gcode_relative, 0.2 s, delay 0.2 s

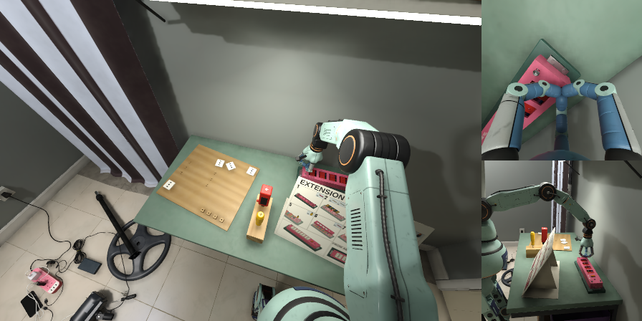R 642 49 62, 1 0 -100, 98 19 1, 1, tips 0 -9 132, 8 4 132, -6 3 131. Base. Camera 40 231 803, 58 17 -79, 29 -96 0

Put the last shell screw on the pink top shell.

G91 G1 X0.0 Y0.0 Z0.0 A0.0 B0.0 C0.0 S10.3
M100 (thumb) 0.0 -6.1 2.0
M100 (index) 6.0 2.9 2.1
M100 (middle) -6.1 4.9 2.1
